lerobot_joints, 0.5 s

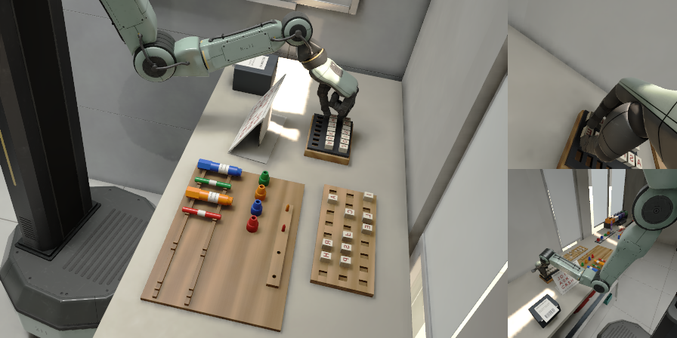R joints -26 18 95 -13 -74 19, 654 248 51, 6 1 -100, 99 10 6, 5, tips 20 40 149, 21 73 150, 8 54 75, -13 51 68. Torso joints 638. Base. Camera 767 -869 805, -20 72 -67, 93 36 11
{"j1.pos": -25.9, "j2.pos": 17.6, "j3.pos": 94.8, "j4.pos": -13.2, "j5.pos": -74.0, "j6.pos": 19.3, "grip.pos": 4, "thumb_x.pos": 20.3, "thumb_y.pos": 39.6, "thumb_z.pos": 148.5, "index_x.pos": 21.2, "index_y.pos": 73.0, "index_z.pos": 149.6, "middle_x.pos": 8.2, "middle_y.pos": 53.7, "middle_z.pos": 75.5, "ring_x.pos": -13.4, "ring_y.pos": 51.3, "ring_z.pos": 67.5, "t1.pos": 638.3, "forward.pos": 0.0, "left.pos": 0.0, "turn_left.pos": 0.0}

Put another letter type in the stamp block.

{"j1.pos": -26.0, "j2.pos": 17.5, "j3.pos": 94.9, "j4.pos": -13.3, "j5.pos": -74.2, "j6.pos": 19.4, "grip.pos": 6, "thumb_x.pos": 20.2, "thumb_y.pos": 38.6, "thumb_z.pos": 148.5, "index_x.pos": 21.0, "index_y.pos": 75.1, "index_z.pos": 149.8, "middle_x.pos": 8.1, "middle_y.pos": 53.8, "middle_z.pos": 76.3, "ring_x.pos": -13.3, "ring_y.pos": 50.5, "ring_z.pos": 68.0, "t1.pos": 638.0, "forward.pos": 0.1, "left.pos": 0.0, "turn_left.pos": 0.0}
